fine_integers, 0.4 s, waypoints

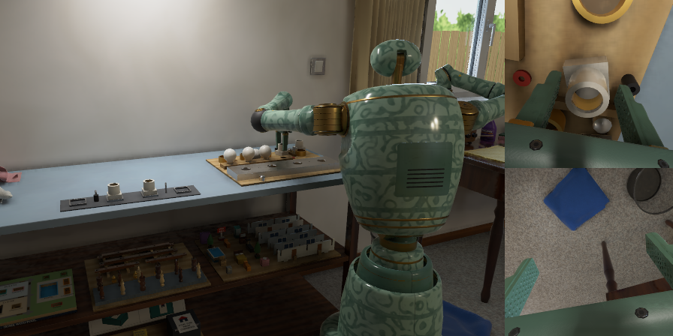R 455 -369 176, -1 0 -100, 99 17 -1, 110. L 623 295 48, 0 -1 -100, 96 27 0, 56. Base. Camera -1317 689 522, 95 -13 -28, -13 -99 1
45520,-36869,17602,-20208,-24013,64,11000,62333,29547,4759,18927,24967,-142,5581,0,0,0

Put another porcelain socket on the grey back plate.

45498,-36863,17613,-20207,-24012,62,11000,62236,29511,4655,18930,24965,-138,1581,0,-5,1
